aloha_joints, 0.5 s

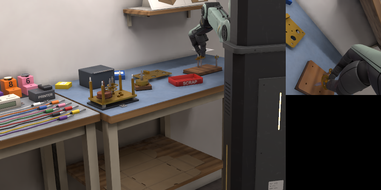R joints 2 5 98 1 -55 -28, 656 -18 107, 24 -27 -93, 93 34 14, 0, tips 20 47 149, 22 67 150, 8 54 76, -14 52 68. Torso joints 809. Base. Camera -1268 537 510, 95 -14 -29, -15 -99 -4
[0.035, 0.085, 1.714, 0.017, -0.952, -0.481, 0.00, 0.020, 0.047, 0.149, 0.022, 0.067, 0.150, 0.008, 0.054, 0.076, -0.014, 0.052, 0.068, 0.809, 0.000, 0.000, 0.000]

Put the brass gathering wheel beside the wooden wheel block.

[0.115, 0.152, 1.609, 0.088, -0.914, -0.580, 0.00, 0.025, 0.063, 0.144, 0.025, 0.051, 0.144, 0.008, 0.053, 0.077, -0.014, 0.052, 0.068, 0.809, 0.000, 0.000, 0.000]
